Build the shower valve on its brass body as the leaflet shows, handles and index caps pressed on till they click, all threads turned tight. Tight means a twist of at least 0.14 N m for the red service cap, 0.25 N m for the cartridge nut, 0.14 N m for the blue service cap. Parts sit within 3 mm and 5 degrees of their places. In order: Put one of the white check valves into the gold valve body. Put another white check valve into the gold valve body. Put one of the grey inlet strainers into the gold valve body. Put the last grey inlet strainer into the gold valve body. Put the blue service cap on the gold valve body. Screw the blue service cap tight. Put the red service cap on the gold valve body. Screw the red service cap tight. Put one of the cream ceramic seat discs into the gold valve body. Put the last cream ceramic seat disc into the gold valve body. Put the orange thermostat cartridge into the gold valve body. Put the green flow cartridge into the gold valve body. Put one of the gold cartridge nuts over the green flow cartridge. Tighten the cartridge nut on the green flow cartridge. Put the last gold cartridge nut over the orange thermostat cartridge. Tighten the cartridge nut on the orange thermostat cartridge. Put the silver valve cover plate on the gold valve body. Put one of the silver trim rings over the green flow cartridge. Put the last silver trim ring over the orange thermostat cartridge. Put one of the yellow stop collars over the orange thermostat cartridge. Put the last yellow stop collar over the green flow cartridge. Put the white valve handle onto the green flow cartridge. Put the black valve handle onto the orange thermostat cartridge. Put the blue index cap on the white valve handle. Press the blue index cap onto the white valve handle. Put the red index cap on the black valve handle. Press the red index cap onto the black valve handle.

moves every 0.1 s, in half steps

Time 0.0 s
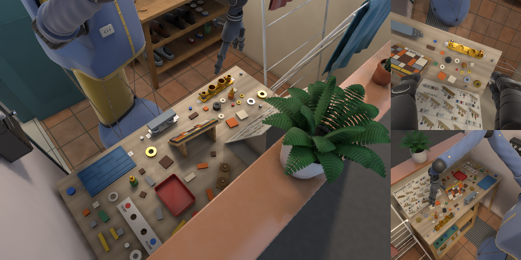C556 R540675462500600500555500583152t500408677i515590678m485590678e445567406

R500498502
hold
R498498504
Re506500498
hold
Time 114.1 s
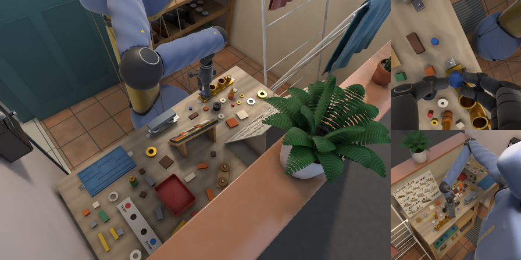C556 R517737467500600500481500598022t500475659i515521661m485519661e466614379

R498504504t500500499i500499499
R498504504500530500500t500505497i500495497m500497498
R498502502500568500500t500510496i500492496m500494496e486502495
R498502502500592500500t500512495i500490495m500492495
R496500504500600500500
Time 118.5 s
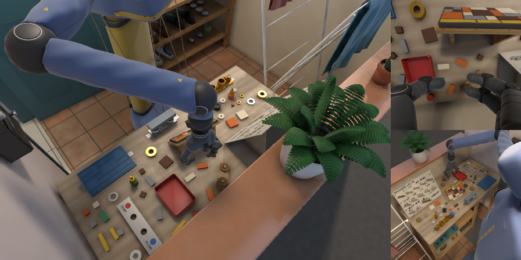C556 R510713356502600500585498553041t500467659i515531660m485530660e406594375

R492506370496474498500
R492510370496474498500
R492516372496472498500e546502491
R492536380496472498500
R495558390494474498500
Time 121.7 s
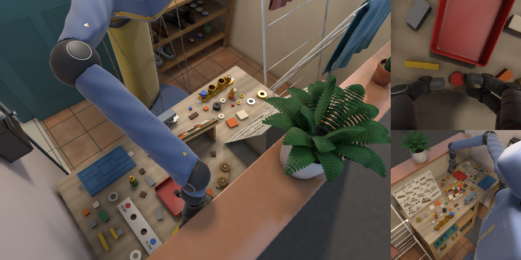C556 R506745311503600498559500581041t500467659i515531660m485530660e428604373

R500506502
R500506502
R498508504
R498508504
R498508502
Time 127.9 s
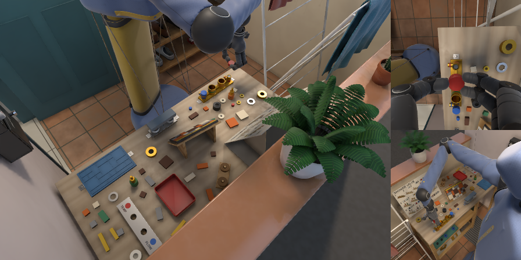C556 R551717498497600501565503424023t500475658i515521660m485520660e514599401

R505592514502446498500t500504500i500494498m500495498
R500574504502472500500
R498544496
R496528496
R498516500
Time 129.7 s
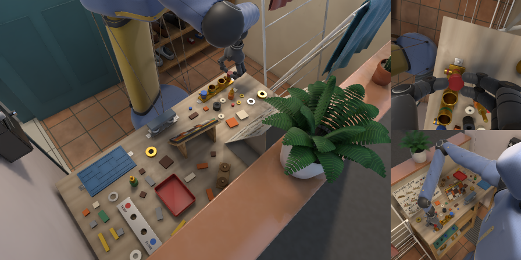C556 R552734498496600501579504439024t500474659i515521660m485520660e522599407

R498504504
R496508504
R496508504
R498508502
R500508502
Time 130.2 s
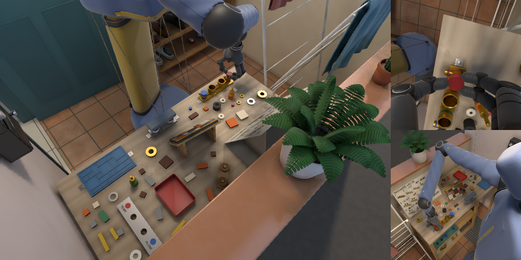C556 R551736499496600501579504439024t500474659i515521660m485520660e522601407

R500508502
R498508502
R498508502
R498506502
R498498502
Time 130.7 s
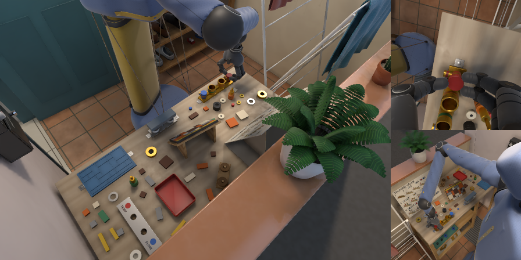C556 R551738499497600501579503439024t500474659i515521660m485520660e522602408

hold
hold
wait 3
R498498504500542498500
R498498502502584498500t500508496i500493497m500494498
R498498502502600498500t500509495i500493496m500494497
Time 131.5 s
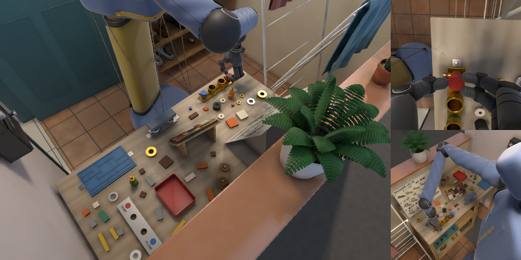C556 R551738499498600502557503418024t500474659i515521661m485520660e519605405

R498500502500600498500e477524485
R498500504498598498500
R498498504500598500500t500508496
R498498504500598500500e483518489
R496500502500596500500
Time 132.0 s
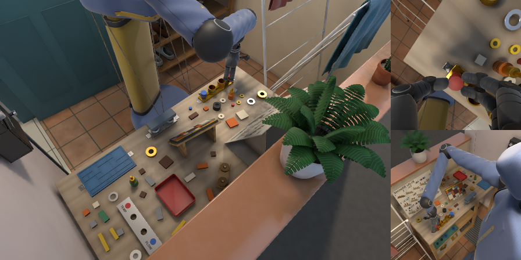C556 R552738499501600503471503404023t500475658i515520660m485521660e516610403

R496502504500596498500
R496502504500596498500
R496502504500594498500e488522495
R496502504500594498500
R496502504500596498500e494514498
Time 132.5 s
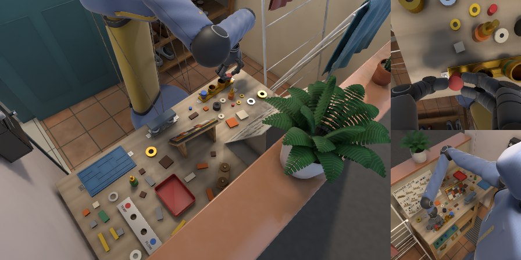C556 R552738499503600501408503461023t500475658i515520660m485521660e514615403

R496502506500594498500
R496502506500594498500
R498502506500594498500
R498502506500596498500
R498502506500594498500e500516506
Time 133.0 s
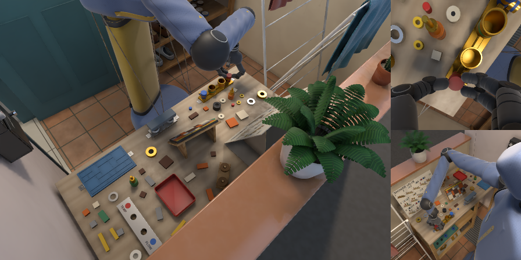C556 R551738499503600498411504545023t500475658i515520659m485521660e514619404

R500502506500594500500
R500502504498594500500
R500502504498596500500
R500502504498594500500e510492505
R500502504500590498500e514472505
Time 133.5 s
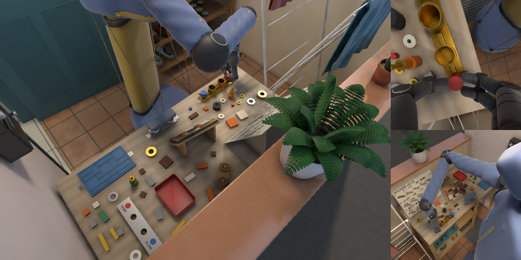C556 R551738499501600497477503597023t500475658i515520659m485521659e516621405

R502502504498592498500
R502502502498596500500
R500502502500596500500e492512497
R500502502500596500500
R500502502500596500500i500495499m500493498e492508497
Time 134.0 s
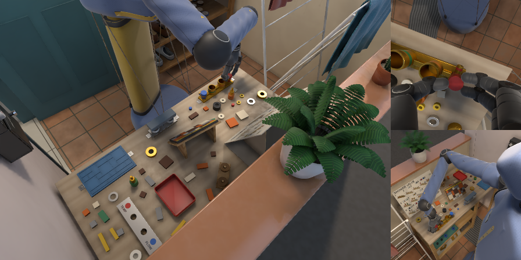C556 R551738499498600497559503580023t500475658i515520659m485520659e516620406

R500502502498594500500e502484496
R500502500498596500500e500486496
R500502500498594500500
R498502500500598500500e481514489
R498502500500594500500
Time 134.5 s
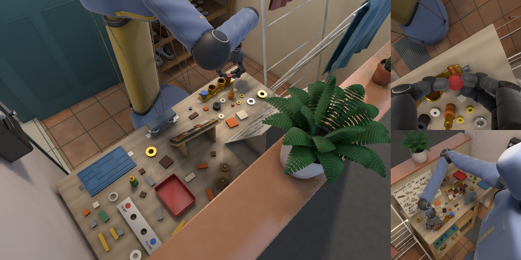C556 R552738499497600500600503505023t500475658i515520659m485520660e515620405

R498502500500562500500
hold
hold
hold
R496496502498500498500t500504498i500497499m500496498e502488498
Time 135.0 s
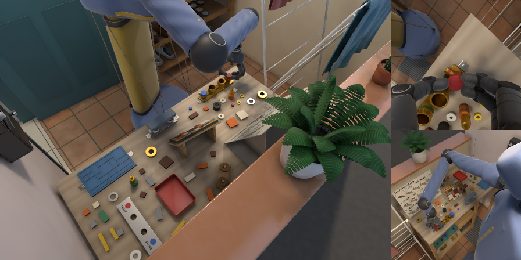C556 R552738499497600501598503478023t500475658i515520659m485520660e513621404

R496490502498500494500t500499500i500499500m500499500e504474496
R496488502t500498500i500501500m500501500e504472496
R496488502500492498500t500497500i500503499m500503499e504474498
R498490502500458500500t500497500i500503499m500504499e504476498
R500492502500422500500t500498500m500503500e504478498
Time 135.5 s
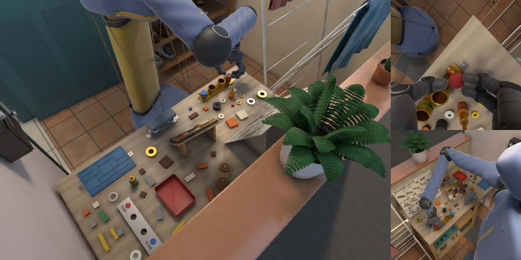C556 R551736499500600500599500489028t500472658i515523660m485523660e516614404

R500494502500404500500i500503500m500503500e504482500
R498498502500402500500t500501500
R500498504500400502500e504484498
R500496502500402502500
R500496502500400500500e504480500
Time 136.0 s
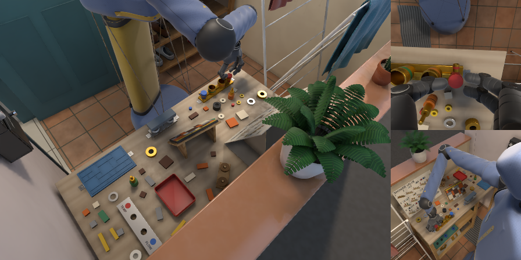C556 R551736499500600500570500571031t500472658i515525660m485526660e518610405

R498498502500402500500
R500498502500402500500
R500498502500402502500e506482502
R500498502500400502500t500500501
R500496504500402500500
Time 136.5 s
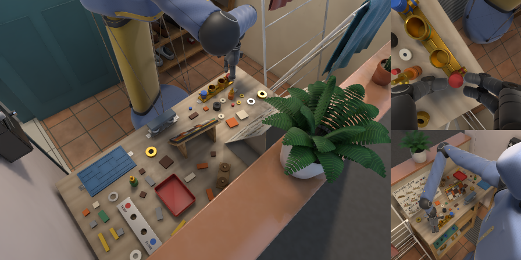C556 R551736499500600499486500599031t500472658i515526660m485526660e520605406

R498498502502408500500
R500496502500408500500
R500498502500406500500
R500498504500404500500
R498498502500402500500
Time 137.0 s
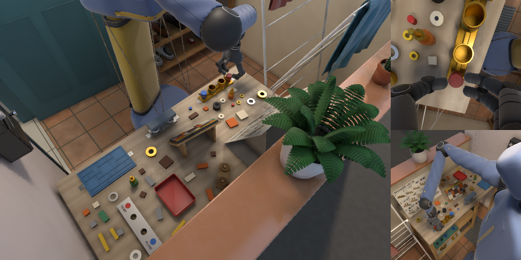C556 R552736499500600500415500553031t500472659i515526660m485526660e521602407

R498496502500402500500
R498496502500402500500e504484504
R498498502500402500500
R500498504500400502500e508478503
R500498504500400502500
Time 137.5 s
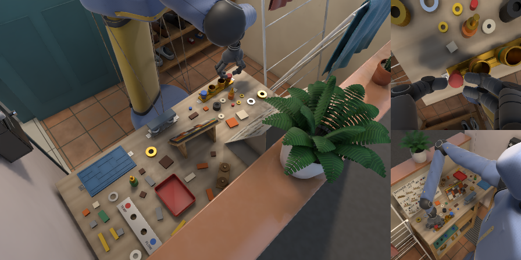C556 R551736499500600500406500466031t500472659i515526660m485526660e524598408

R500496502500402500500e506478504
R498498502502402500500
R496496502500402500500e506478504
R498496502500402500500
R498498504500402500500
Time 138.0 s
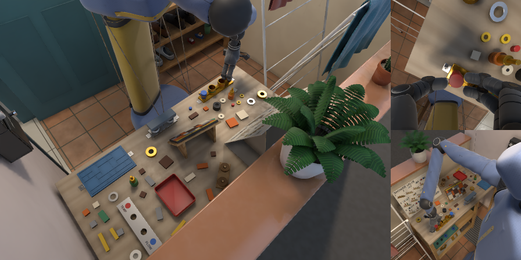C556 R551736499501600499469500405031t500472659i515526660m485526660e527592411

R498500504500400502500
R500496502500400500500e511476509
R500496502500400500500
R498496502502402500500
R496500502500404502500t500501500m500499500e506482508
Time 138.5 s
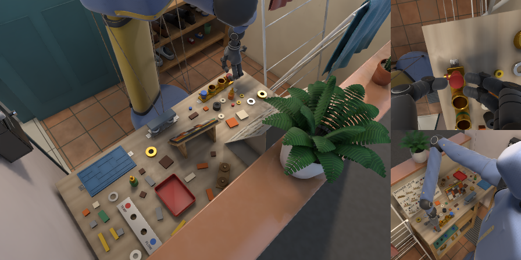C556 R551736499500600500557500418031t500472659i515526660m485526660e529586414

R498500500500428500500t500505500i500495500m500495500
R500502502500464500500t500505500
R498504502t500504500m500495500
Rt500499499i500495500m500495500
R500502502500526500500i500495500m500499500
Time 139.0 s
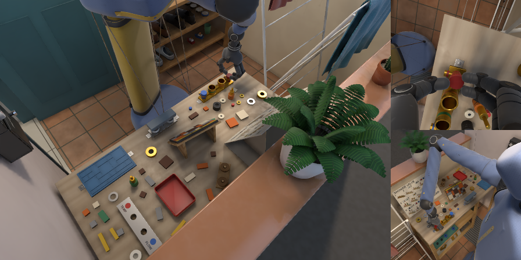C556 R551737499500600500581499441023t500476659i515521660m485522660e531585415

R500500502500566500500t500502498i500498499m500497498e491516491
R496500502500592500500t500506497i500498498m500495497
R496500502500600500500t500508496i500497497m500493496
R496498502498600500500t500508497i500496498
R496498502498600500500t500508497i500494498m500491496e489524487
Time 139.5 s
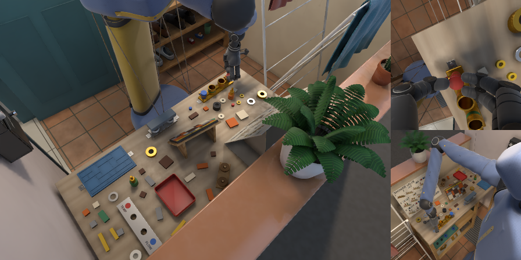C556 R552737499500600500518500402022t500476658i515520660m485522660e528590412

R496498502500600500500
R496498502500600498500i500494497m500490496e483522485
R496500504498600500500
R496500504498600500500
R496500504498600500500e487528489
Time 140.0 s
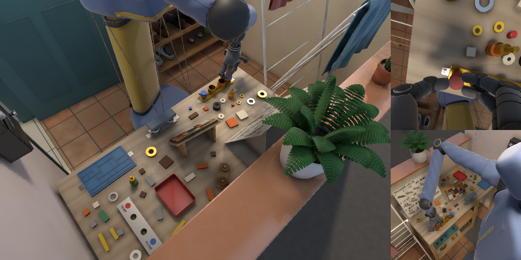C556 R552737499500600500434500425022t500477658i515520660m485522661e525596409

R496500504500602500500
R496500504500602500500e488522493
R496500506498600500500
R496500506498600500500
R496500506500600500500e488522493
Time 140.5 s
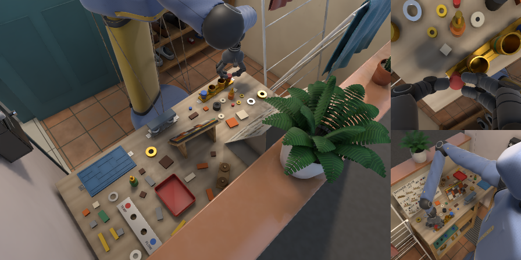C556 R552737498500600500400500507022t500476658i515520660m485522661e522602407

R498500506500600500500
R498500506498600500500
R498500506498600500500
R500500506498600500500e490522493
R500500506500600500500
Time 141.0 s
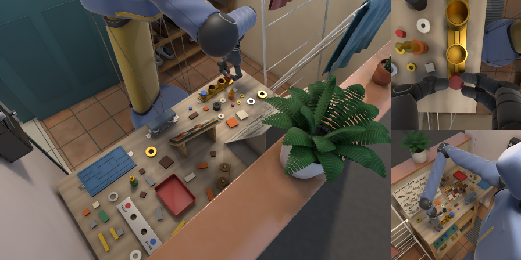C556 R551737498500600500445500583022t500476658i515519660m485522661e519607406

R500500506500600498500e490516495
R500500506500600500500
R502500504500600500500
R502500504498600500500
R502500504498602500500e490520495
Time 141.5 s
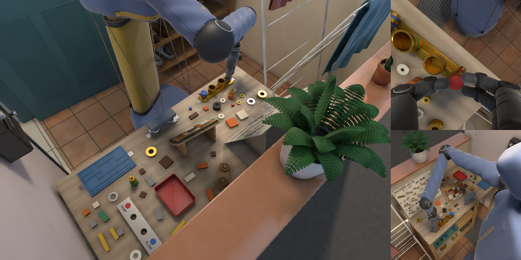C556 R551737499500600500531500595022t500476658i515519660m485522660e517612405

R502500502500602500500
R500500502500602498500e486518493
R500500502500600498500
R500500502500600500500
R500500500500600500500e488516495
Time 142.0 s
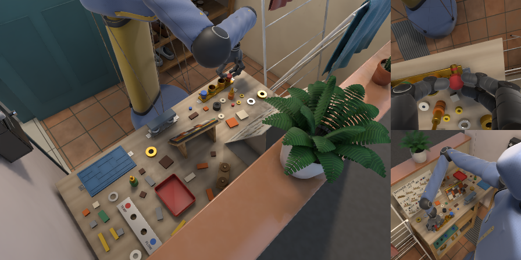C556 R551737499500600500594500534022t500476658i515519660m485522661e515617404

R500500500498600500500
R498500500498582500500
R498500500500544500500
hold
hold
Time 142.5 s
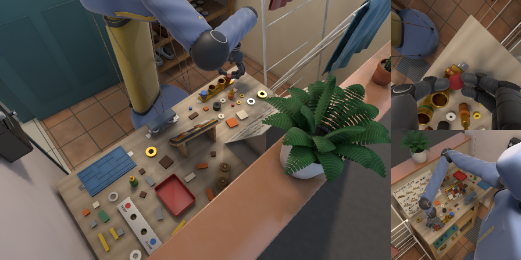C556 R551737499500600500598500479022t500476658i515519660m485522661e514619404

R498498500t500506498i500495498m500492496e500486496
Rt500502499i500498499m500497498e506476500
R498496500t500499500i500501500m500501500e506476500
R498494500500494498500t500498500i500502500m500502500e504474498
R498492500500460498500t500496500i500504500m500504500e504474498
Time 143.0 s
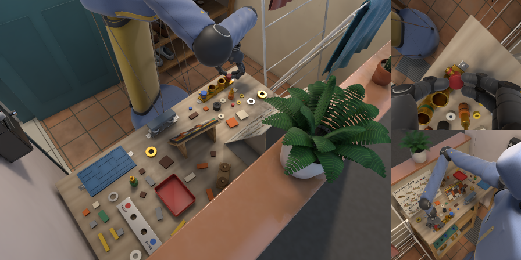C556 R551737499500600500598500480024t500475658i515520660m485522661e516614404

R498492500500424500500i500504500m500504500e504476498
R498494502500406502500i500504500e504484500
R500496502500402500500i500503500
R500498502500400500500i500502500e502484498
R500498502500402500500
